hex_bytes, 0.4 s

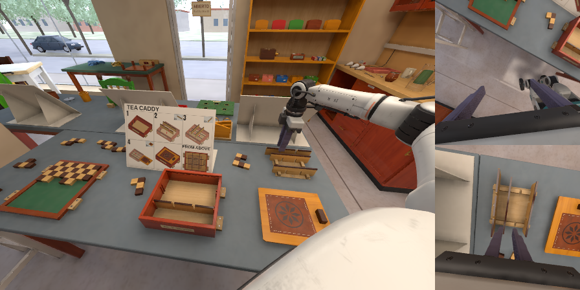R 293 433 508, -1 100 0, -13 -1 -99, 26. L -479 226 -9, 0 100 0, 88 0 48, 128. Base. Head -29 40. Camera 542, 0 64 77, 100 0 0

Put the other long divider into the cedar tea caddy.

AD15C78CC800800800CBF800800800800800800000800800800800800
